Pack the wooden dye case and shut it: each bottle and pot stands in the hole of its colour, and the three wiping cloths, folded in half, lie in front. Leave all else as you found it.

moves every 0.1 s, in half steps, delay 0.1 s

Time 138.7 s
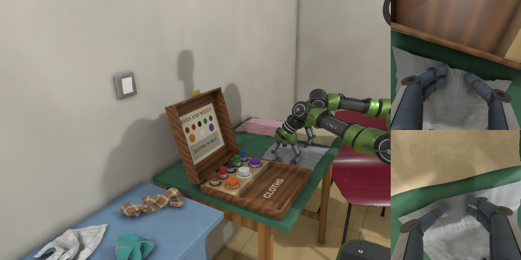C520 R619640551501600499563498423035t500475645i512528647m488526646e712591514 L586640508501600499411502545033t500525645i512475646m488475646e641591425

Rt500491502 Lt500508501i500493501m500494501
Rt500501500i500498500m500497500 Lt500498500i500501500m500501500
Rt500511497i500491498m500491498 Lt500489497i500509498m500509498
Rt500519494i500484496m500485496 Lt500481494i500515496m500515496
Rt500521492i500483495m500485495 Lt500480492i500517495m500517495
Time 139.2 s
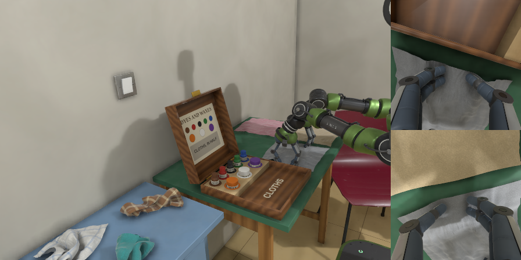C520 R619640551501600499563498423028t500478644i512525646m488522646e712591514 L586640508501600498411502545030t500522644i512476646m488474646e641591425

Rt500511497i500489498m500491498 Lt500488496i500511497m500513497
Rt500485505i500508503m500510503 Lt500498501i500504500m500505500
Rt500483507i500510504m500511504 Lt500503503i500499502m500500501
Rt500486505 Lt500506504i500496503m500497502
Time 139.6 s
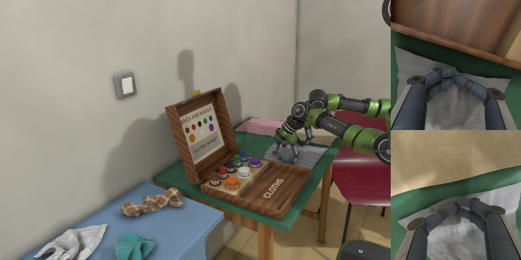C520 R619640552501600499563498423013t500486642i512516645m488516645e712591514 L586640509501600498411502545003t500509640i512489643m488488643e641591425

Rt500493502 Lt500510504i500492503m500493502
Rt500494502i500504501 Lt500512504i500490503m500491503
Rt500494502 Lt500510502i500490502m500491502
Rt500493502 Lt500510502i500490502m500491502
